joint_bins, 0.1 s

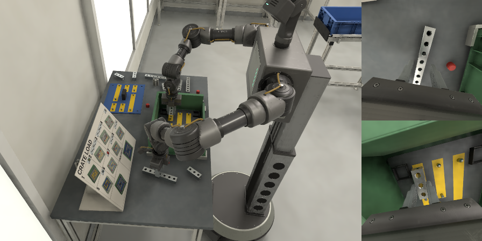R joints 83 10 -115 84 -63 -4 69, 517 -102 54, 0 0 -100, -100 -9 0, 24. L joints 83 40 -115 94 -61 -7 132, 501 322 54, 0 0 -100, -20 -98 0, 42. Torso joints 871. Base. Camera 345 1063 1096, 7 -73 -68, -99 -14 5

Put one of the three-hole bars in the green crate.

127 128 128 127 129 128 127 3 128 128 128 128 128 128 128 96 128 128 128 128
